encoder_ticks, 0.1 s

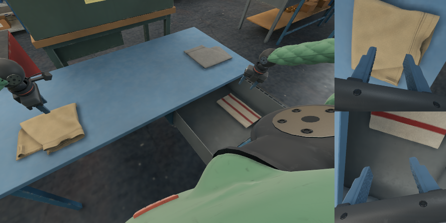R joints 52 103 -88 101 93 -44 58, 453 -831 864, 18 1 -98, -86 -49 -16, 61. L joints 86 45 -96 110 73 -78 -24, 764 164 999, 20 0 -98, -98 2 -20, 45. Torso joints 761. Base. Head -33 52. Camera 123 -46 1513, 51 -33 -79, -54 -84 0
2639,3219,1051,3201,3103,1552,2710,61,3023,2565,954,3302,2876,1166,1780,45,761,0,0,2048,1673,2640

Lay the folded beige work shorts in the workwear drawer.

2641,3228,1083,3249,3082,1505,2669,64,3022,2570,954,3299,2880,1167,1771,45,761,0,0,2048,1674,2640
